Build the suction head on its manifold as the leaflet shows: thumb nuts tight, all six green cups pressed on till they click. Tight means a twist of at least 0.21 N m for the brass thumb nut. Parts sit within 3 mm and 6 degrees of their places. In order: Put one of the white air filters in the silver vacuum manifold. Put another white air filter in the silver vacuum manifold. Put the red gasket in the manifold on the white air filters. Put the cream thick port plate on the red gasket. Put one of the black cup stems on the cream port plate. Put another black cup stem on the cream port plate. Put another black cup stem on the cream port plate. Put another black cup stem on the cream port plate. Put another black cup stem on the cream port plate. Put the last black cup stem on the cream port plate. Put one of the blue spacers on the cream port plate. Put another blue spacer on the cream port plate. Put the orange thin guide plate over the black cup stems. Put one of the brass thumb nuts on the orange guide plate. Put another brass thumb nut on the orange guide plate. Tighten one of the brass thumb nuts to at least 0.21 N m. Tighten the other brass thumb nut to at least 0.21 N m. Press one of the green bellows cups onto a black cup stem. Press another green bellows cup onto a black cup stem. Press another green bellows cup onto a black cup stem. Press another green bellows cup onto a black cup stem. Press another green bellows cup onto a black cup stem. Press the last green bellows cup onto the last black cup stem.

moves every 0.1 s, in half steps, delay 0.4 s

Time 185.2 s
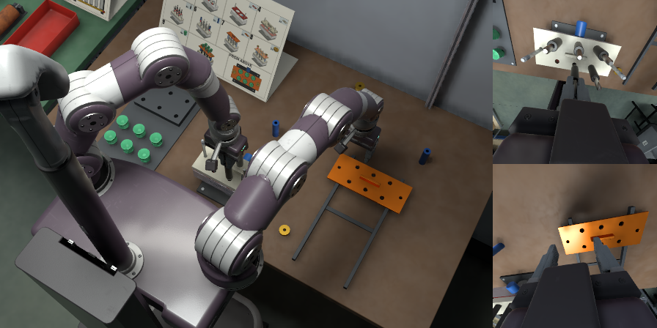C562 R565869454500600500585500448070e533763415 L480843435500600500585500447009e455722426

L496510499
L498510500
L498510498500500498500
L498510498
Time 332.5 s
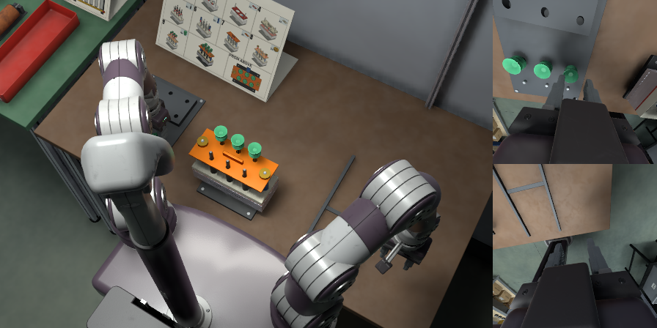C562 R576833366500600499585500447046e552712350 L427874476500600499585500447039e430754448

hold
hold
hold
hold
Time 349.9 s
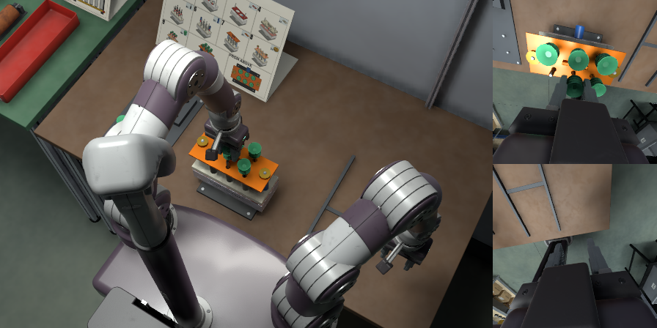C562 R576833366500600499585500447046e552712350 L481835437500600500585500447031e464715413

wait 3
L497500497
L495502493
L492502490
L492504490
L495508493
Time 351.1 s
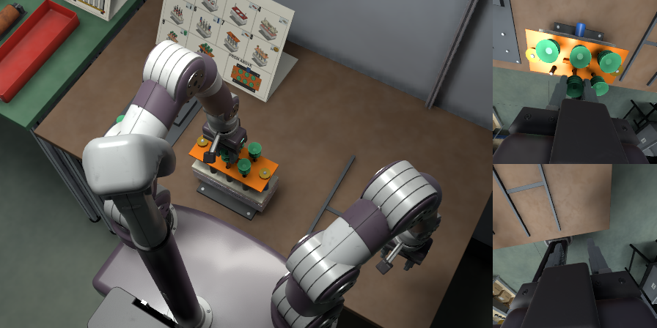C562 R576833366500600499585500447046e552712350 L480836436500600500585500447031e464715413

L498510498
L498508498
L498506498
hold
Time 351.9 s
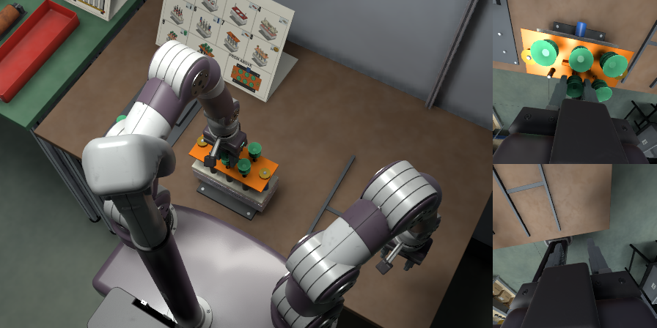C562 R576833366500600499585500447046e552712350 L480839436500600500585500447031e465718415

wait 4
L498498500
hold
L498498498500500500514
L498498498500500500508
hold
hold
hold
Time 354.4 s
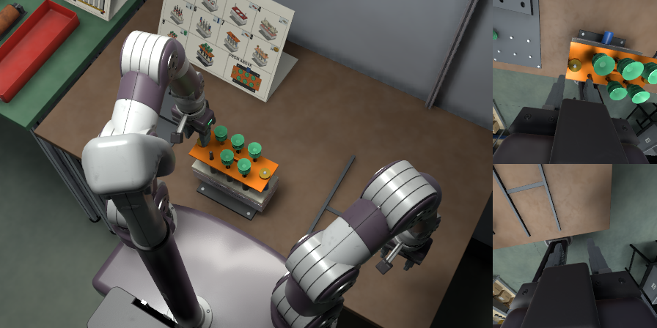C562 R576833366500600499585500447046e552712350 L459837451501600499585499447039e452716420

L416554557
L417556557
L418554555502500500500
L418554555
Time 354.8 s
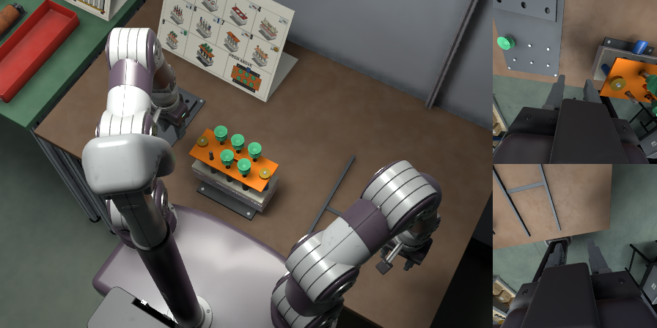C562 R576833366500600499585500447046e552712350 L442848463500600499585499447039e442727433

L418554555
L418554555
L420552554
L425550549
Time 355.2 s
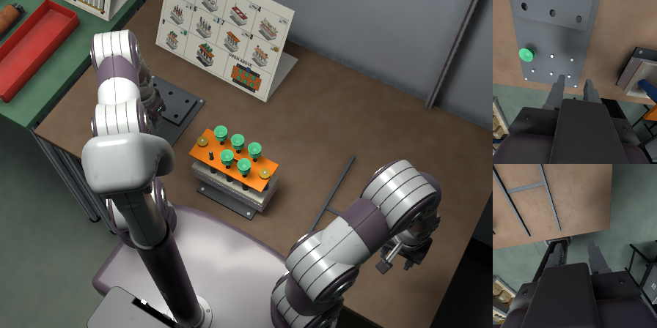C562 R576833366500600499585500447046e552712350 L425860476501600499585499447039e430740442

L442540538
L459528528
L476514515
hold
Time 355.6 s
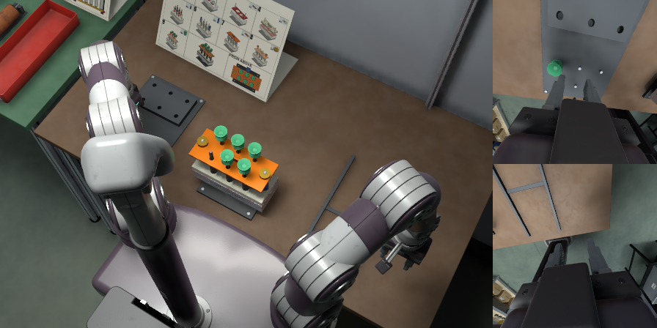C562 R576833366500600499585500447046e552712350 L408871488501600499585499447039e419756448

hold
hold
hold
hold
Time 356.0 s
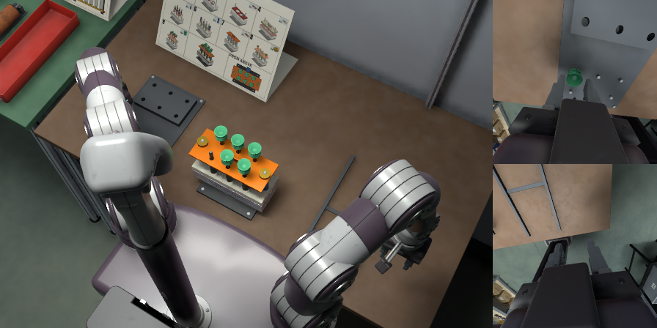C562 R575833366500600499585500447046e552712350 L400876493500600499585499447039e414768449

hold
hold
L503496497
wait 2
L500498498
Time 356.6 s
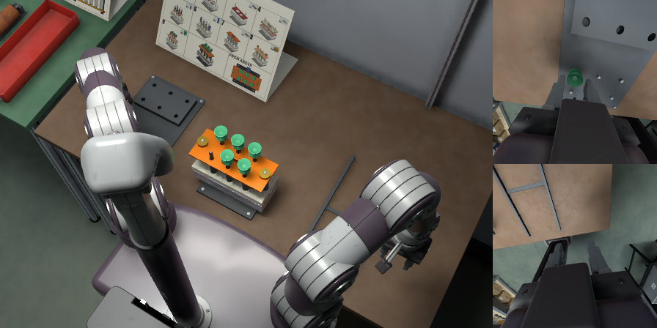C562 R576833366500600499585500447046e552712350 L400876493500600500585500447039e414768449

hold
L500502498500500500506
L499508496
L499518496
L499530496
L500532498
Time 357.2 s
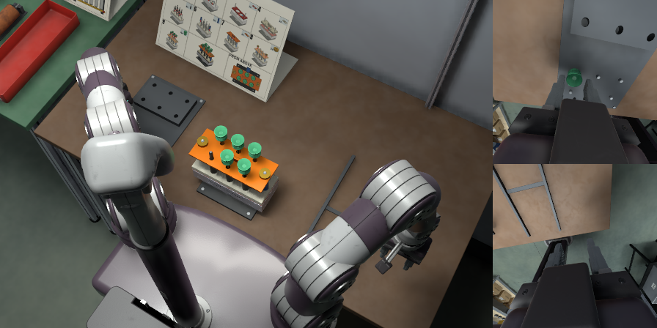C562 R576833366500600499585500447046e552712350 L400876493500600500585500447039e415767449

L500526498
L500516498
hold
L501498496
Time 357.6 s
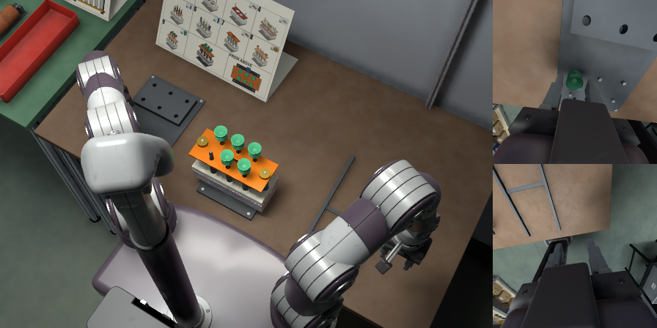C562 R576833366500600499585500447046e552712350 L400881493500600500585500447045e414771450

hold
hold
L500498498500500500460
L500498498500500500460
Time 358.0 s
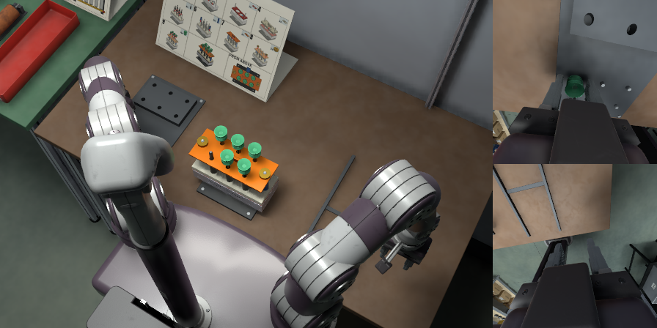C562 R576833366500600499585500447046e552712350 L400885493500600500585500447045e414775450

L500498498500500500460
hold
hold
hold
L500498498502500500469
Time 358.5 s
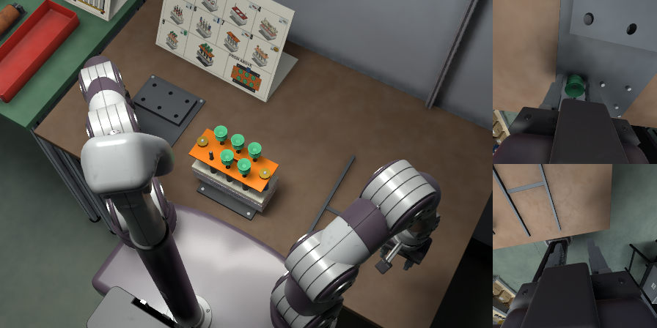C562 R576833366500600499585500447046e552712350 L400885493500600500585500447045e414776450

hold
L501496496
hold
L500490498
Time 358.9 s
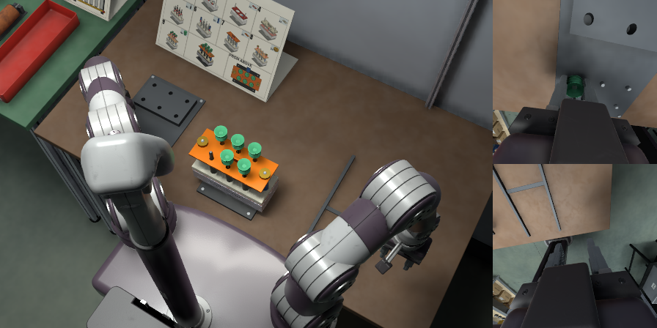C562 R576833366500600499585500447046e552712350 L400885493500600500585500447031e414776450

L500476498
L510458490
L532440476
L554430461
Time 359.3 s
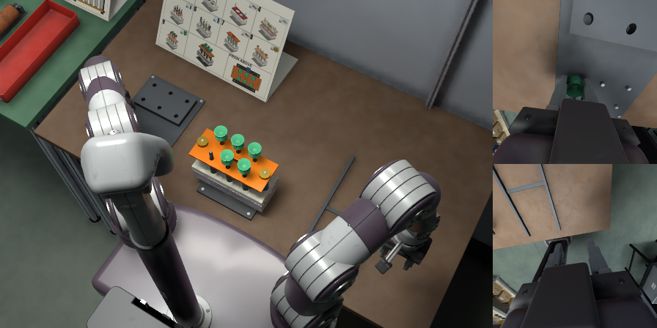C562 R576833366500600499585500447046e552712350 L400885493500600500585500447031e414775450

L569432450
L578438444
L581440442
L579440442
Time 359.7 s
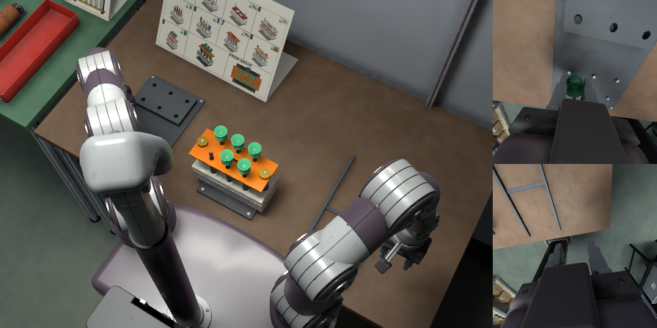C562 R575833366500600499585499447046e552712350 L406873489499600501585501447031e418760448

L579442442
L581442440
L581440440
L581440442
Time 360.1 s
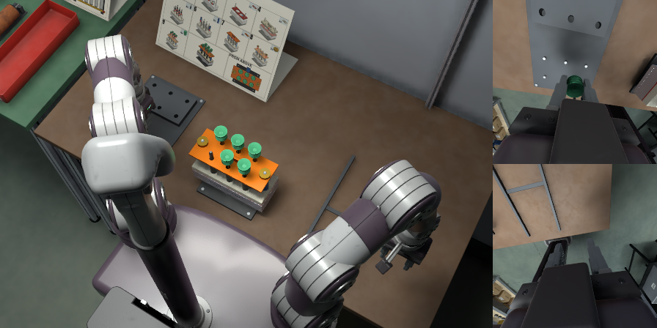C562 R576833366500600499585500447046e552712350 L423861478499600502585501447031e428743443

L579442442
L579442442
L581444442
L581446442
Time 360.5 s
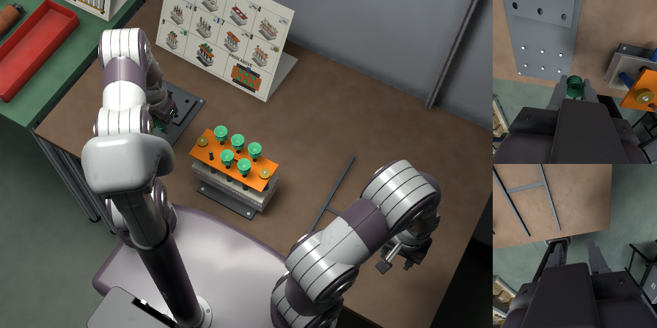C562 R576833366500600499585500447046e552712350 L440848466499600502585501447031e439729435

L583448441
L576460445
L561482454
L542502468
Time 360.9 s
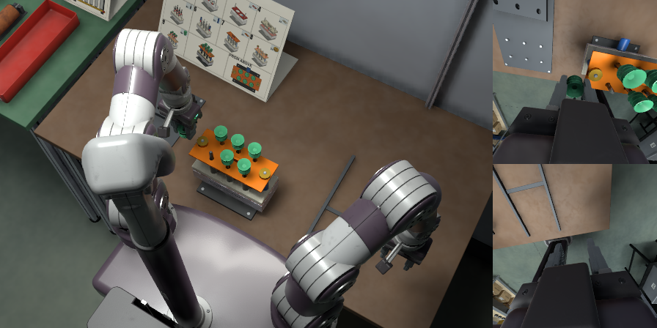C562 R576833366500600499585500447046e552712350 L455838455499600501585501447031e447720426

L520516486
L503518497498500500500
hold
L498502498
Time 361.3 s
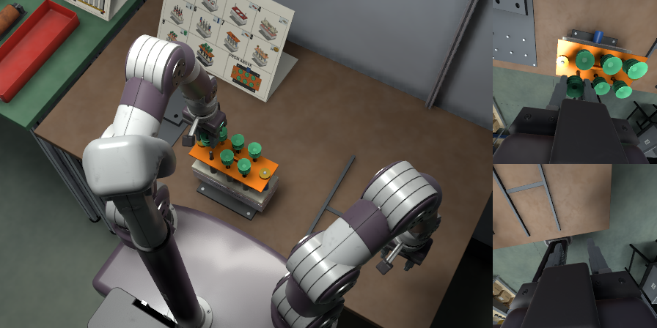C562 R576833365500600499585500447046e552712350 L469832445500600501585501447031e455713416

hold
hold
hold
hold
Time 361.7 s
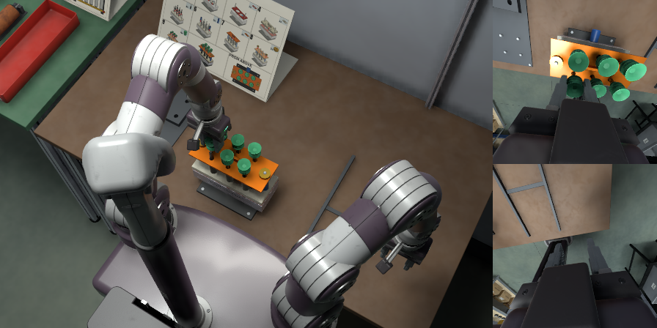C562 R576833366500600499585500447046e552712350 L471835444500600500585500447031e458715417

hold
hold
L496498499
hold
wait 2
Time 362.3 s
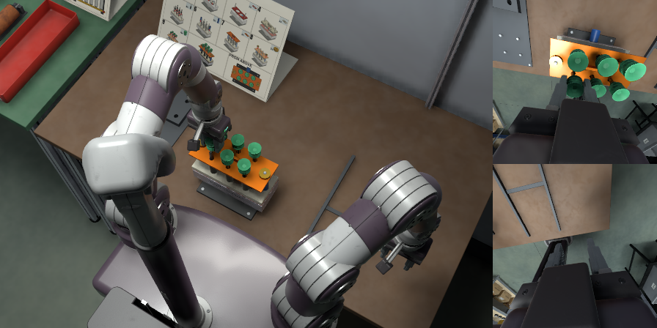C562 R576833366500600499585500447046e552712350 L471835444500600500585500447031e458715417

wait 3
L497500495
L494500492
L492500490
L492500490
L494504492
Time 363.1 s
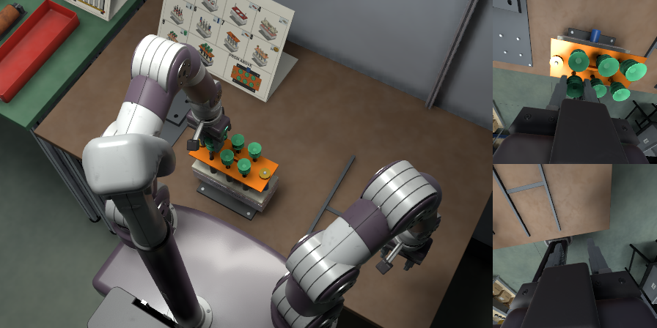C562 R576833366500600499585500447046e552712350 L470835444500600500585500447031e458715417

L497508495
L498510498
L498510500
L498510500
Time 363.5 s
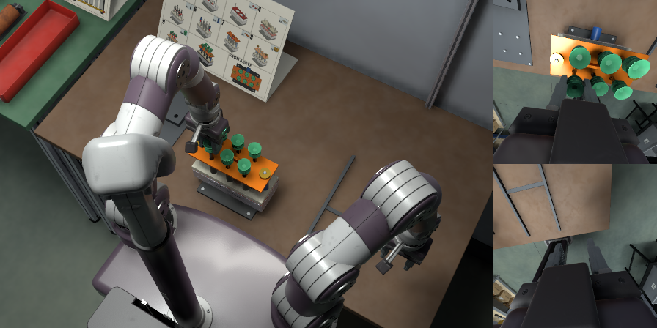C562 R576833366500600499585500447046e552712350 L469835443500600500585500447031e457715416

L498510498
L498510498
L498508498
hold
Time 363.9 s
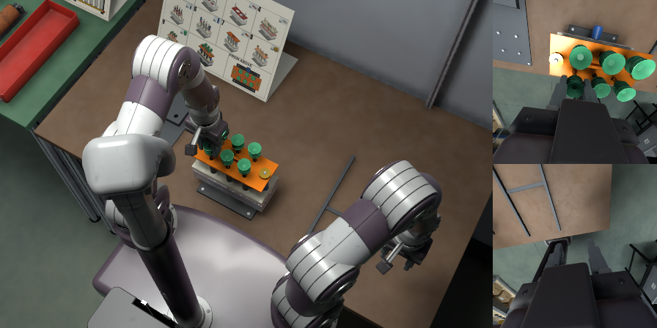C562 R576833366500600499585500447046e552712350 L469838443500600500585500447031e458717418

hold
L498498500
hold
hold
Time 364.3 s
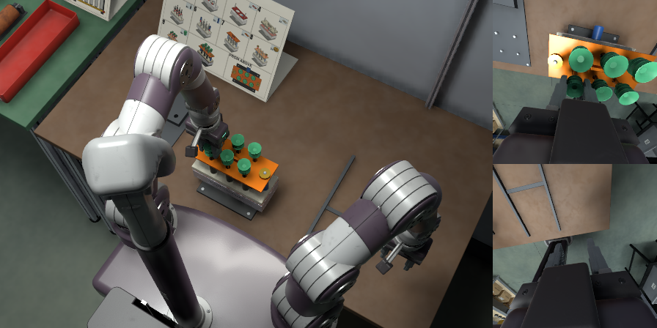C562 R576833366500600499585500447046e552712350 L469840443500600500585500447031e458718419

hold
L498498498500500500514
L498498498500500500508
hold
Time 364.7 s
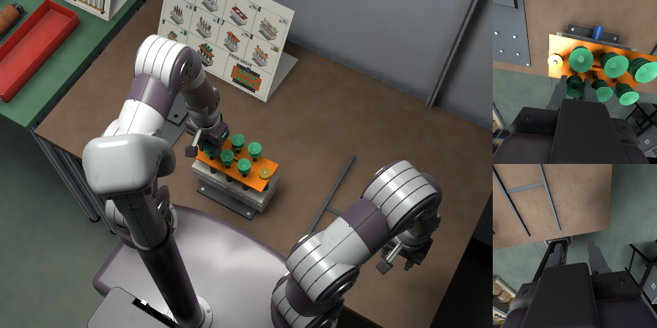C562 R576833366500600499585500447046e552712350 L469840443500600500585500447031e458718419

hold
hold
hold
L498490498
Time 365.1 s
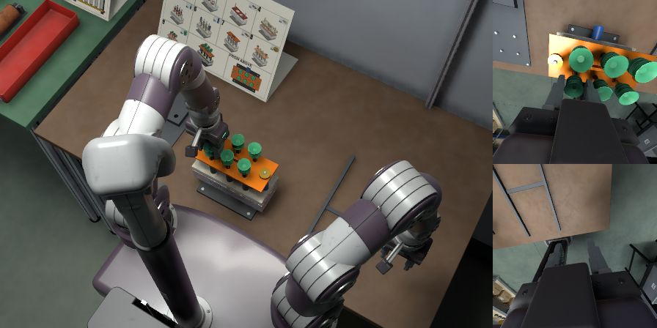C562 R576833366500600499585500447046e552712350 L469840443500600500585500447039e458718419

L498464498
L490444500
L467444511
L442456522
L421470532
L410480535
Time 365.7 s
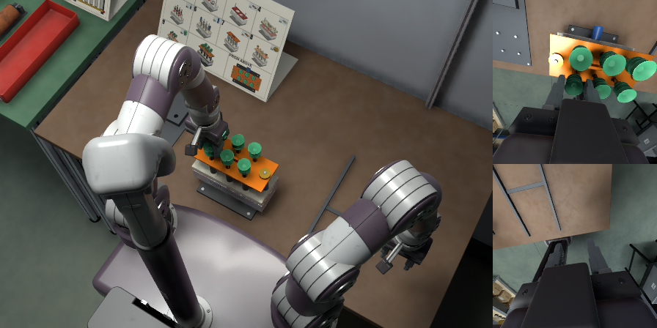C562 R576833366500600499585500447046e552712350 L469836443500600500585500447039e457716417

L408484537
L408484535
L408484535
L410484535
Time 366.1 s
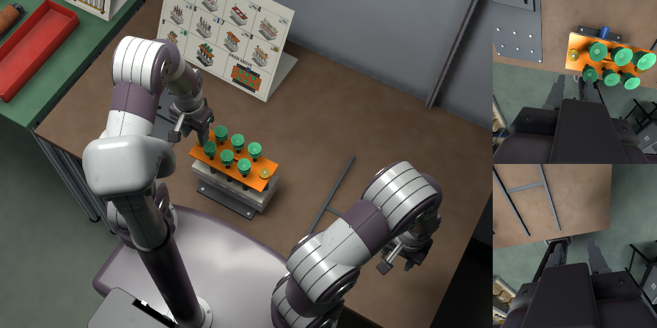C562 R576833365500600499585500447046e552712350 L459827447500600500585500447039e449710413

L415486532502500502500
L424488526
L442490520
L460494514
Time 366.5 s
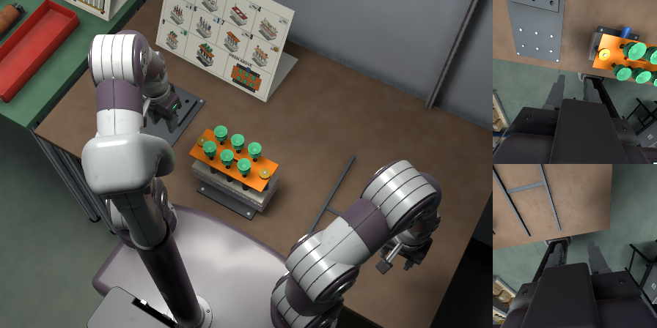C562 R576833366500600499585500447046e552712350 L440824455501600500585499447039e439710415

L480496506
hold
hold
hold
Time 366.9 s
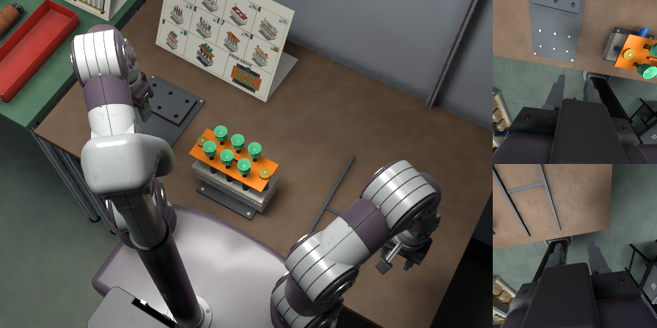C562 R576833366500600499585500447046e552712350 L424821461500600500585500447039e432710417

hold
hold
hold
hold
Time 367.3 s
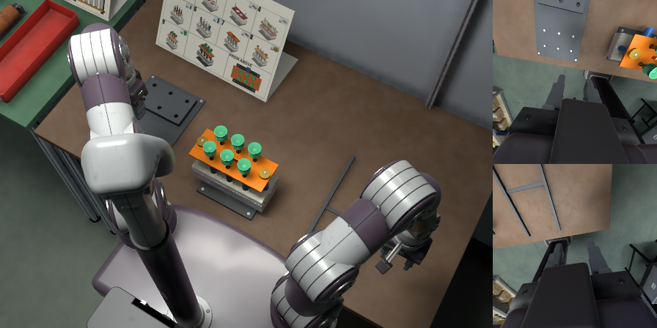C562 R576833366500600499585500447046e552712350 L422821462500600500585500447039e431711418

hold
hold
hold
hold
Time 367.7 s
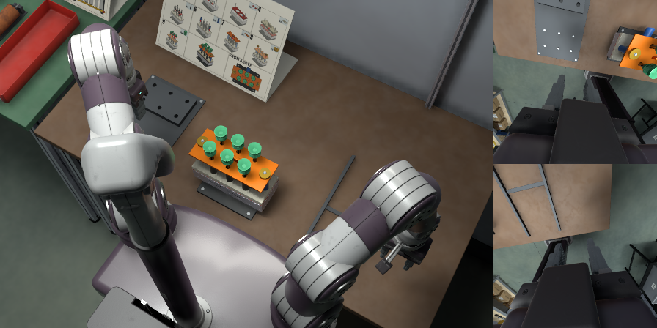C562 R576833366500600499585500447046e552712350 L422821462500600500585500447039e431711418

hold
hold
hold
hold
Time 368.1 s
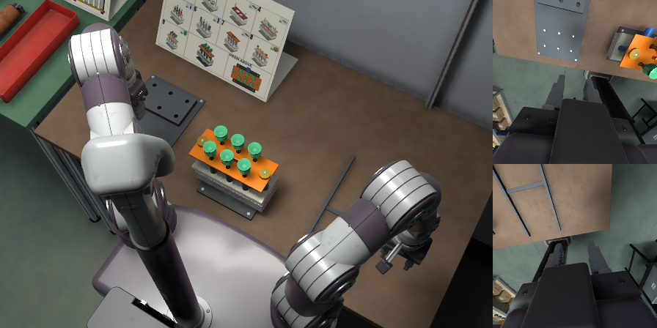C562 R576833366500600499585500447046e552712350 L422821462499600500585500447039e431711418

done
